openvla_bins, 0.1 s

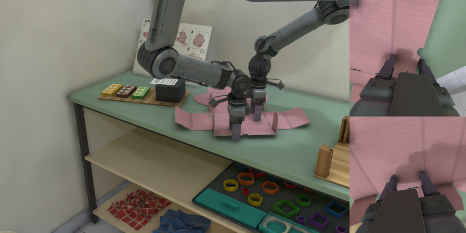R 333 -9 1529, 2 90 44, 0 -44 90, 63. L 224 58 1392, 1 87 50, 0 50 -87, 64. Base. Camera 686, -2 -90 -44

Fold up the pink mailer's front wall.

128 128 128 128 128 128 172 128 127 130 128 128 128 174 128 128 128
